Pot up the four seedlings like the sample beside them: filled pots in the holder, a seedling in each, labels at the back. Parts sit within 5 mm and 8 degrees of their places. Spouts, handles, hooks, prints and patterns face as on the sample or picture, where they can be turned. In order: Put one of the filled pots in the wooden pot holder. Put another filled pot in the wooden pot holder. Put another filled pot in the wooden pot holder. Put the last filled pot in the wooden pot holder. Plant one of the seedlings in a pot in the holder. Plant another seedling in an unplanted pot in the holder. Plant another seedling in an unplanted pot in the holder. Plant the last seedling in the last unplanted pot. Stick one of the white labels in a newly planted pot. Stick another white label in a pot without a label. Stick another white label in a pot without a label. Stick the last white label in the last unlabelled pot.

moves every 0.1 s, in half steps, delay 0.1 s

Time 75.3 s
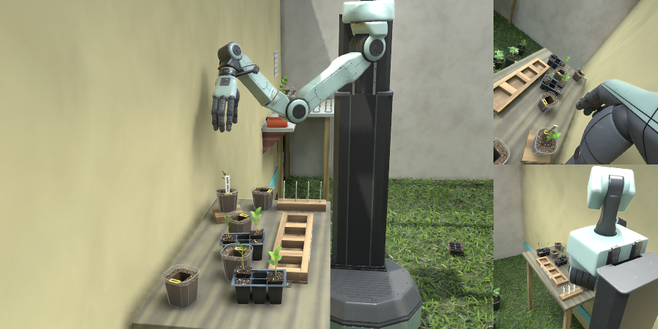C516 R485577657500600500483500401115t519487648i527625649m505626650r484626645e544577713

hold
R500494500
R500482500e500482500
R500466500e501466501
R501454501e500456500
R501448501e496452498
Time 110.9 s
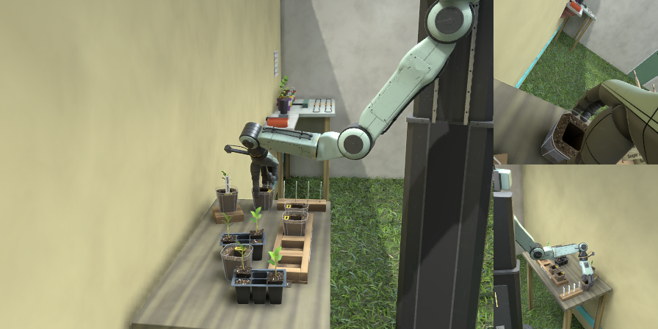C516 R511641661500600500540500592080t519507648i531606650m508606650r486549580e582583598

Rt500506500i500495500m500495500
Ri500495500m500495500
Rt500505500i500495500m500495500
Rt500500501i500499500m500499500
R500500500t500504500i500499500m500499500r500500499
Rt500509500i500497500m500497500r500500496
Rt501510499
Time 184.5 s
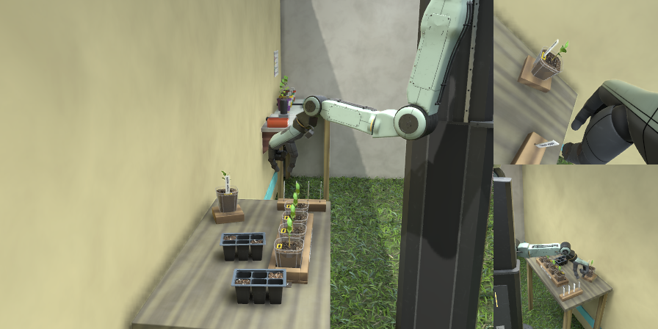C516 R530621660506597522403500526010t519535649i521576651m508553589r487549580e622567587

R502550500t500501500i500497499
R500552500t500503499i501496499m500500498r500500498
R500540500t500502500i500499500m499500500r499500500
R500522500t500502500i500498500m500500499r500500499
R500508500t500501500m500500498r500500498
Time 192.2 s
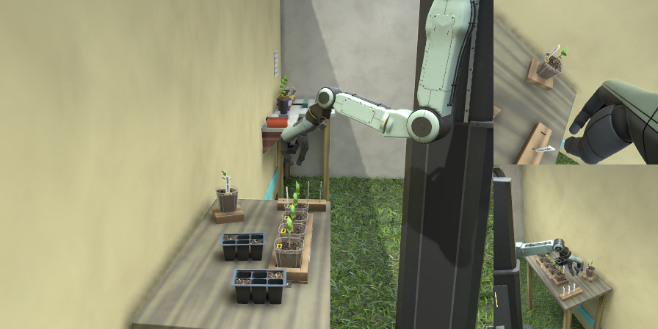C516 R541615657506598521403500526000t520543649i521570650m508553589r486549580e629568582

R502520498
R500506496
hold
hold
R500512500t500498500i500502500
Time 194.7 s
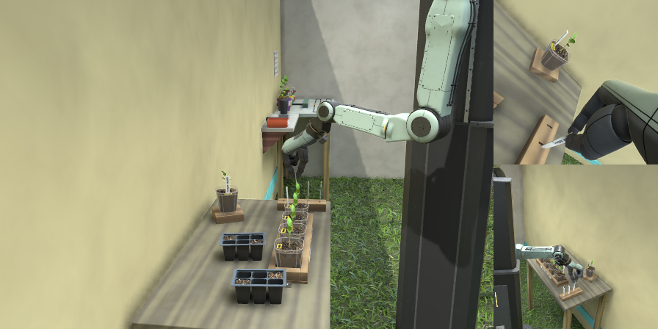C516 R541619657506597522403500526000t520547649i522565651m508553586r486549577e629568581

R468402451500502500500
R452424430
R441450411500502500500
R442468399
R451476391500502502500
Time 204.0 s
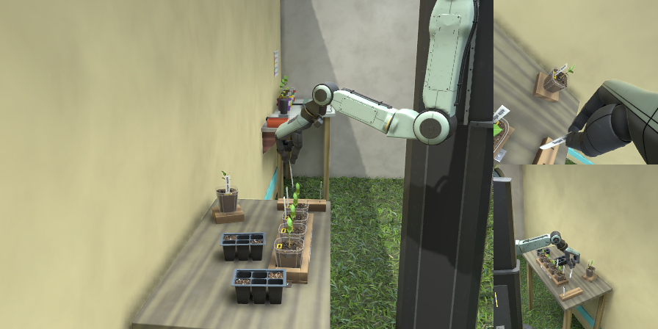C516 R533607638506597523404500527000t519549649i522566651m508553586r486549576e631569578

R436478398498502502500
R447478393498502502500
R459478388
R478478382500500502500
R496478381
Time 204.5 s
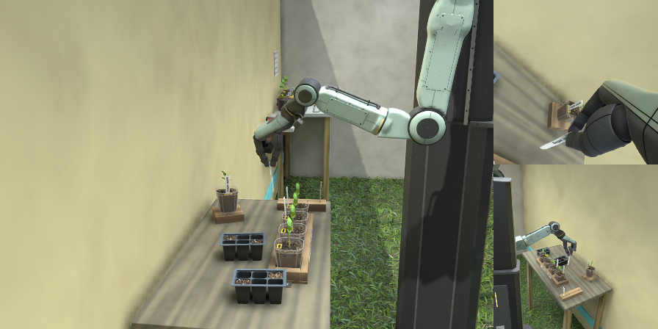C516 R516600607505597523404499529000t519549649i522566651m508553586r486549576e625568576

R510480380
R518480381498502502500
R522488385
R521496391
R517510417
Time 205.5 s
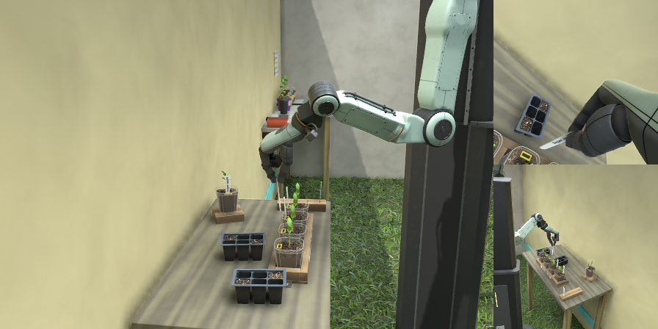C516 R521599565504597523405497530000t519549649i522566651m508553586r486549576e627568572

hold
R504512500
R506526501
R508538499
R510544499
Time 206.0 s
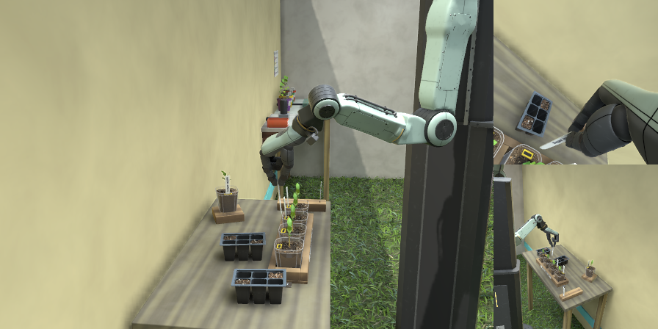C516 R522603565504597523405497530000t519549649i522566651m508553586r486549576e630568573

R508544501
R504542500
R502540500
R502540500
R500538500
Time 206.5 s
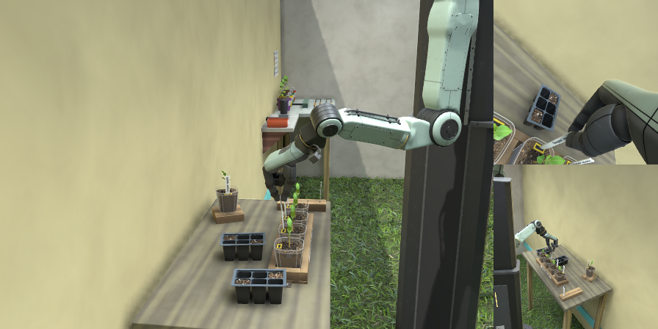C516 R523615565504597523405497530000t519549649i522566651m508553586r486549576e633569574

R500534500
R500528500
R502524500
hold
hold
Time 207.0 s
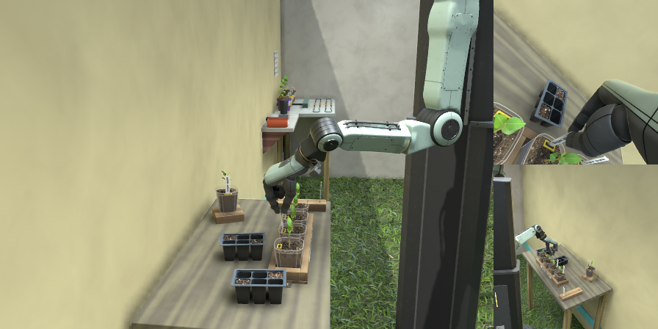C516 R523623565504597523405497530000t519549649i522566651m508553586r486549576e633569574

R500500500
hold
Rt501503499i500497499m500500499r500500499
Rt500501500i500499500
Rt500499500i500501500m500500501r500500501
Rm500500501r500500501
Rt500499500i500501500
Rt500499500i500501500
Rt500497500i500503500
Rt500494500i499504500m500500501r500500501
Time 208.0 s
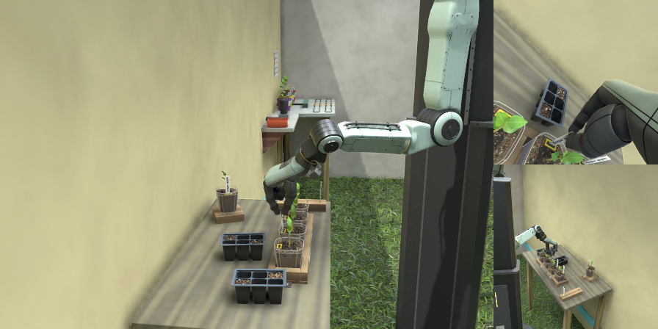C516 R523623565504597523405497530000t519547649i522568651m508553586r486549577e633569574

Ri499502500m500500502r500500502
Rt501497500m500500503r500500502
R500498500r500500502
R500484500i500499499
R502462502
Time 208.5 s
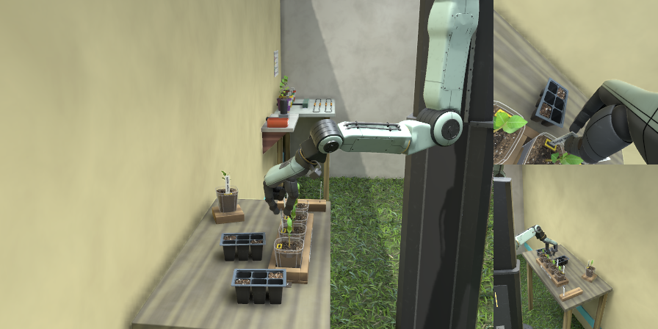C516 R523623565504597523405497530000t519542649i521571651m508553589r486549579e633569574

R507434513
R514416529
R529434563
R542468596500500498500
R547494608500498498500
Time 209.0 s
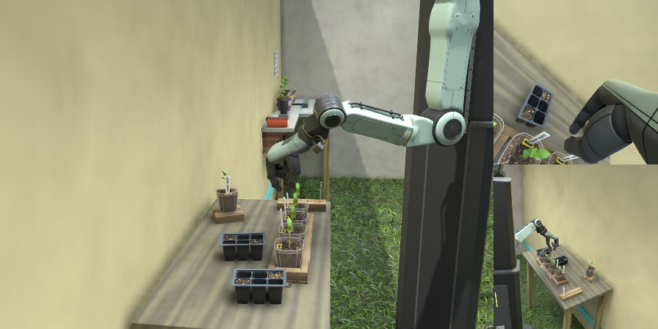C516 R527607572504597523405497530000t520542649i522570650m508553589r486549579e637569575

R547506606
R544512598
R542512592500500498500
R541510590
R539508590
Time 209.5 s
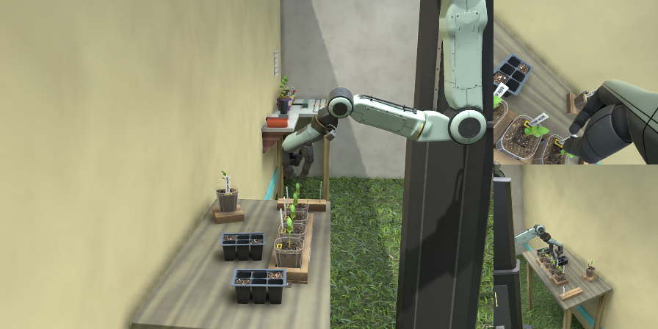C516 R540608603505598521404499528000t520542649i521570650m508553589r486549579e652567572

R539510588502498500500
R539510588
R539510588502500498500
R539510588
R539510588500500498500
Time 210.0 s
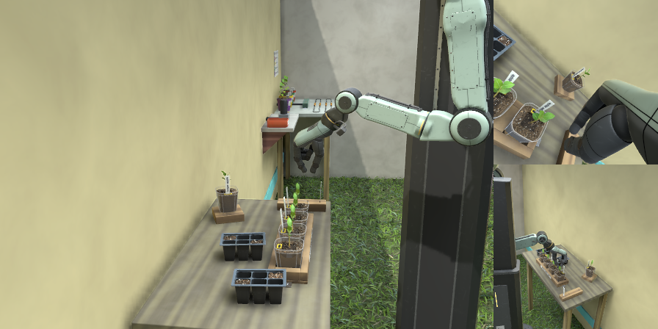C516 R551611627505598522404499527000t520542649i521570650m508553589r486549579e650567565

R539510590
R540516592502498498500
R542524594
R532530571
R515534535
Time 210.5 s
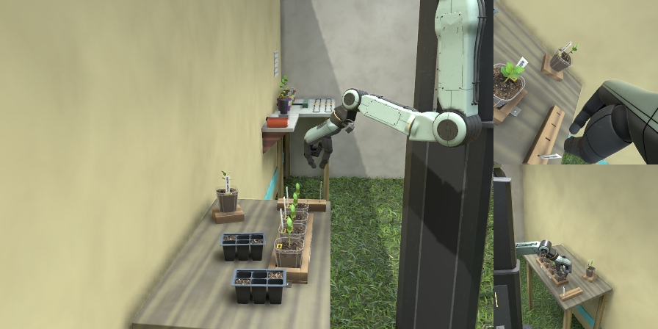C516 R562616652505598522403499526000t520542649i521570650m508553589r486549579e640568568

R505526508
R500510500
hold
hold
R500502500
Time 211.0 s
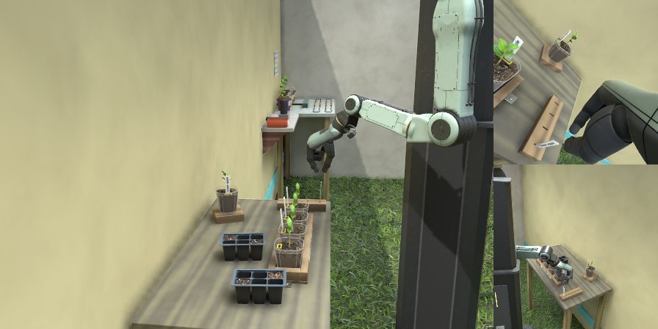C516 R563620655505597522403499526000t520542649i521570650m508553589r486549579e640568569

R500512500t500498500i500503501
R502526500
R502542500i500502500
R502552500
R500546502
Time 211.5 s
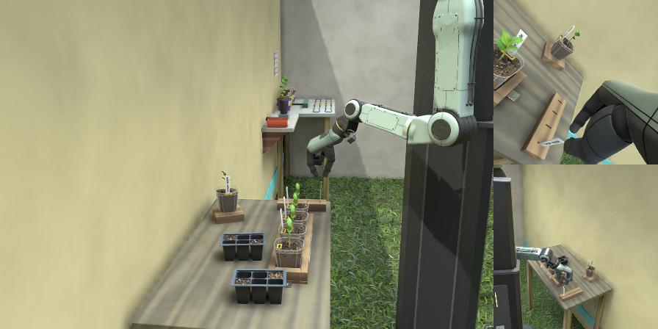C516 R563625655506597522403500526003t519540649i522572651m508553589r486549579e640568569

R500532502500500500500
R500516500
hold
hold
Rt500503499i500499500
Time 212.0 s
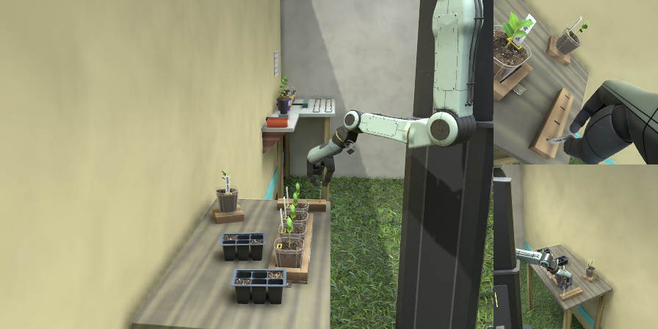C516 R563633655506597522403500526003t519540649i522572650m508553589r486549579e640568569

Rt500507499i500496500
Rt500506500
Ri500495500
Rt500503500i501495500
Rt500504500i501495500
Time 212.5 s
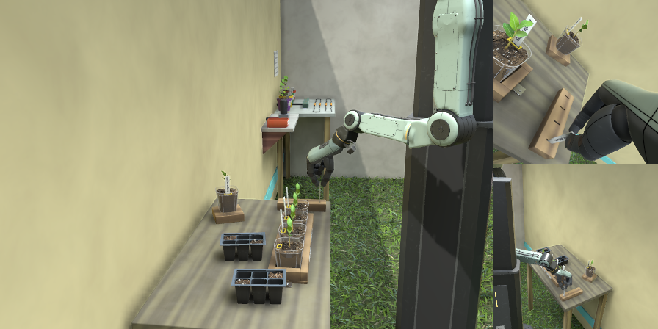C516 R563633655506597522403500526000t520547649i522567650m508553589r486549579e640568569

R500496500t500501500i500497500
R500484500t500502499i500498499m500500499r500500499
R500466500t500504499i500497499m500500497r500500497
R500434496t500505499i500496499
R499406490m500500497
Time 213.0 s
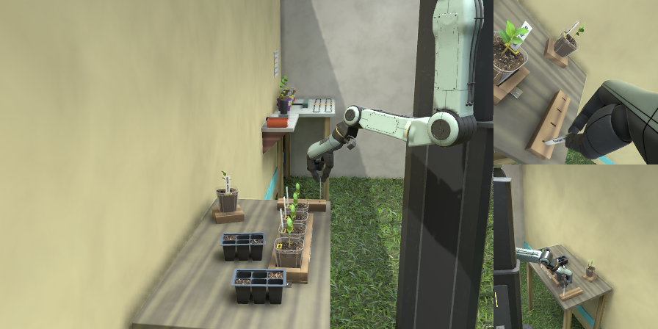C516 R563625655505597522403499526000t519548649i522566651m508553587r486549577e640568568

R493398465
R487404439
R483428414
R481454398
R481474398498502500500t501504499i501496499r500501499
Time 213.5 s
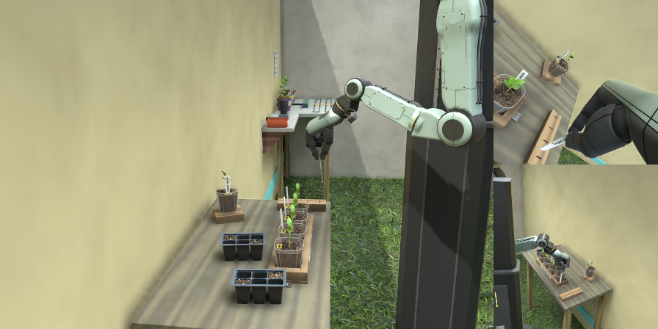C516 R560603637506597522404500526000t519548649i522565651m508553585r486549577e648567563

R482482406
R481488412500500502500
R479490416
R479490420
R477488422
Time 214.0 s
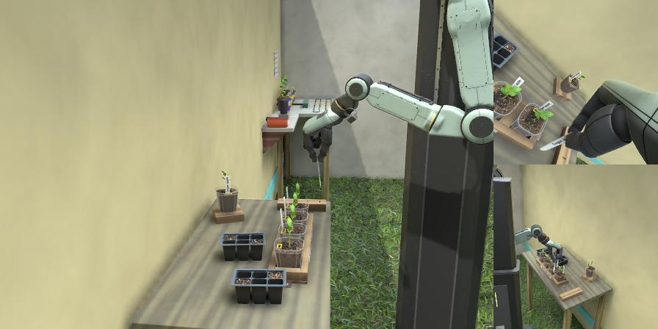C516 R554599613505597523404499527000t520548649i522565651m508553585r486549576e659565566

R475488422498500500500
R474490424498502500500
R472490423
R469488421
R465486417
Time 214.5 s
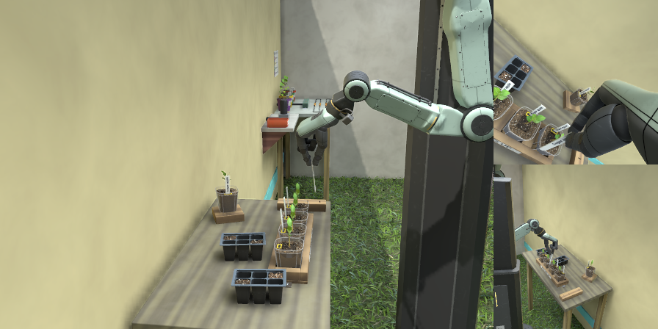C516 R548596593505597523404499528000t520548649i522565651m508553585r486549576e658566574

R459486412500500502500
R452486406
R444484401
R436482398498502500500
R432484398
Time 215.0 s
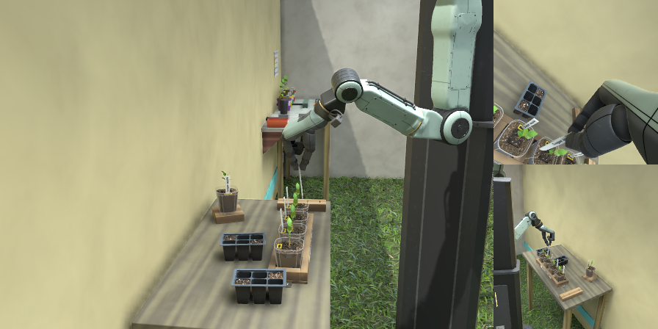C516 R533591565504597523404497530000t520548649i522565651m508553585r486549576e635569575

R432486398
R438500404
R447528417498500502500
R463546443
R482546472
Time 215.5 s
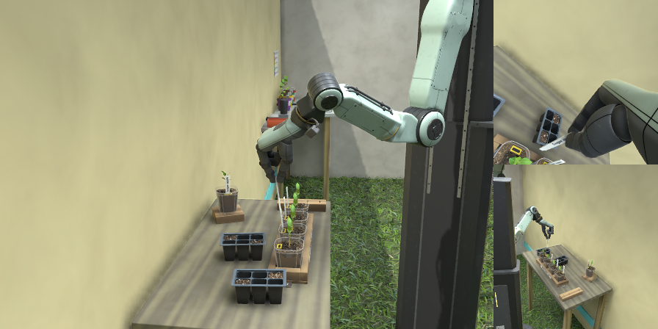C516 R518595541505597523405497530000t520548649i522565651m508553585r486550576e616566564

R497534494
R502518502
hold
R500500502500500500500
R500500500
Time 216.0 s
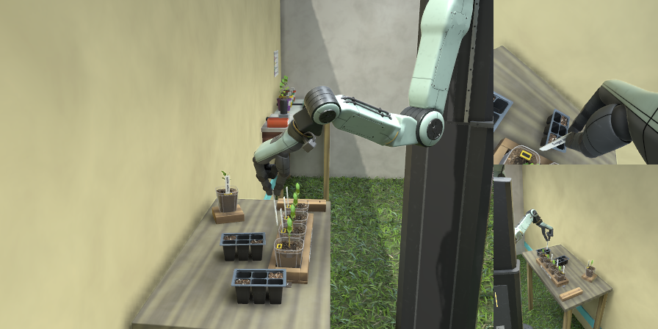C516 R517599540504597523405497530000t520548649i522565651m508553585r486550576e617566564

R502506500
R506518501500498502500
R508530501498498504500
R508540501498498504500
R508544501498498504500
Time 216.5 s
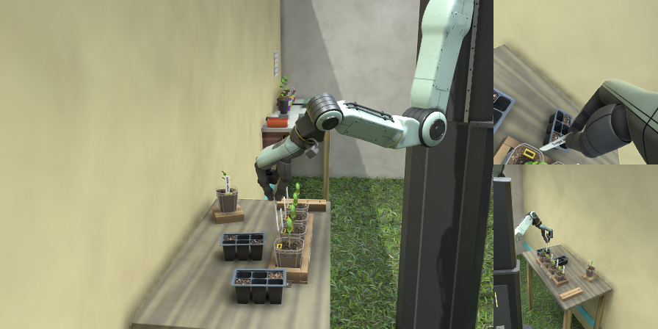C516 R518604540502598522404496529000t520548649i522565651m508553585r486550576e619567565

R506544501
R502540500
R500540500
R500540500
R502536500
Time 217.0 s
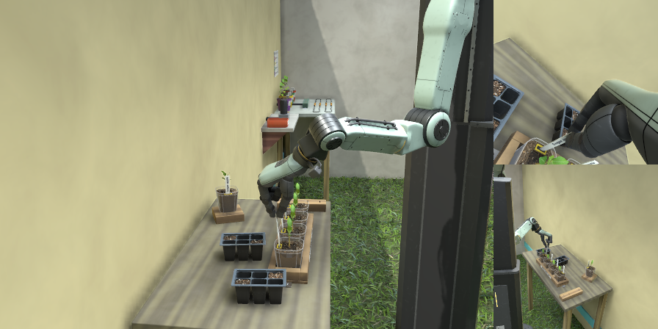C516 R519617541501598522404495529000t520548649i522565651m508553585r486550576e622567567

R502532500
R500526500
R500518500
R500508500
hold
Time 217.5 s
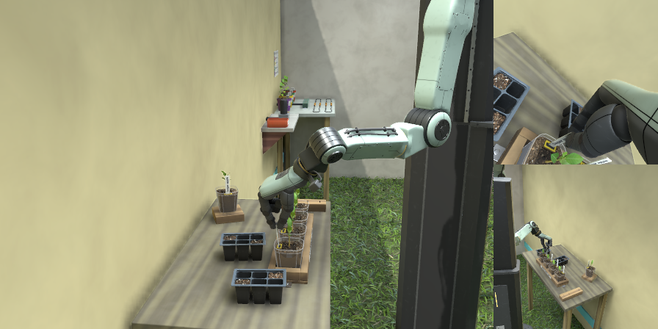C516 R519623540501598521404495529000t519548649i522565651m508553585r486550576e623568567

hold
Rt501502499i500498499
Rt500501500i500499500
Rt500499500i500501500
hold
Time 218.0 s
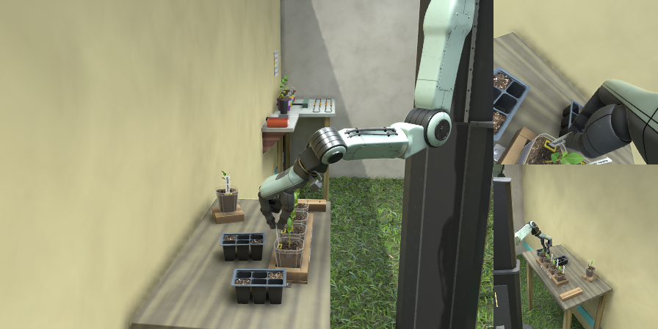C516 R519623541501598521404495529000t519547649i522566651m508553585r486550576e623568568

Rt500499500i500501500
Rt500499500i499506501
Rt500496499i499510500
Rt500495499i498514500m500500502r500499502
Rt500497499i499506498m500500503r500499503
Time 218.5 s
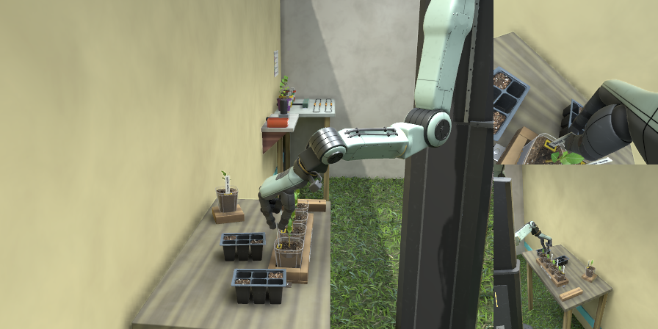C516 R519623541501598521404495529000t519544649i522569651m508553585r486549576e623568568

Ri500499499r500499503
R500490500t500501500m500500502r500500502
R500468500i500497500m500500502
R500452500
R500448500
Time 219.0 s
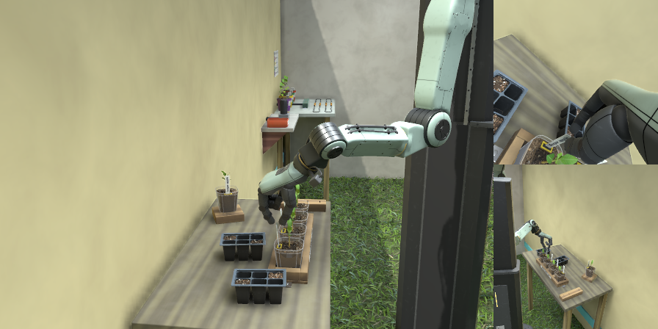C516 R519619541501598521404495529000t519542649i521571650m508553589r486549579e623568568

R500460500
R500480500
hold
hold
R506486499t501498500i500502500
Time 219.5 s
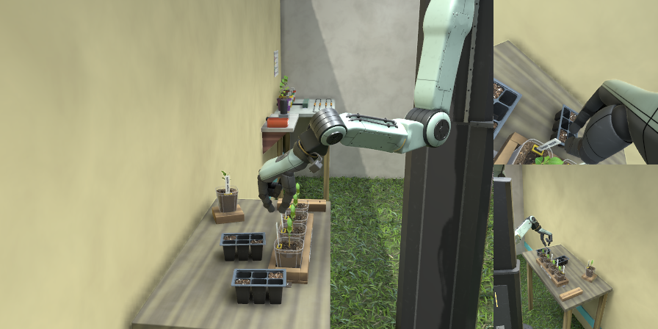C516 R519612541501598521404495529000t519542649i521570650m508553590r486549579e622567567

R518468498t500494500i499505500
R533440495t500491500i499509500
R545416494t500489500i499511500
R549406492t500489500i498511500
R547410492t500492500i499508500
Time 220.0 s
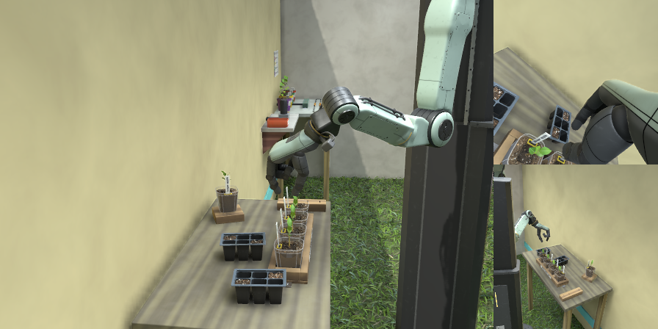C516 R528594539500598521404494528018t519530649i520582650m508553590r486549579e625568568

R535432493
R522458496
R510480499
hold
hold
